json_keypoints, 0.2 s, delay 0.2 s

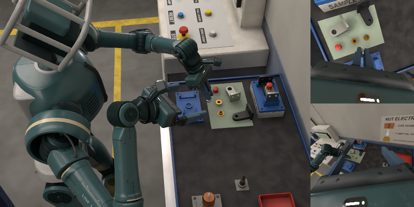R 410 -175 353, 79 46 -40, 50 -87 -1, 110. L 514 88 74, 36 -21 -91, -52 -86 0, 9. Base. Camera 334 -886 1173, -1 66 -75, 100 -6 -7
{"right": {"points": [315.3, -230.5, 401.1, 377.8, -118.7, 353.9, 443.0, -231.2, 353.0]}, "left": {"points": [470.6, 113.3, 182.6, 506.4, 75.4, 73.6, 521.2, 100.0, 73.6]}, "base": [0.0, 0.0, 0.000]}

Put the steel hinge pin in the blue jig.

{"right": {"points": [315.3, -230.5, 401.1, 377.8, -118.8, 353.9, 443.0, -231.2, 353.0]}, "left": {"points": [409.0, 109.1, 179.3, 452.2, 83.8, 69.8, 458.8, 102.7, 69.9]}}
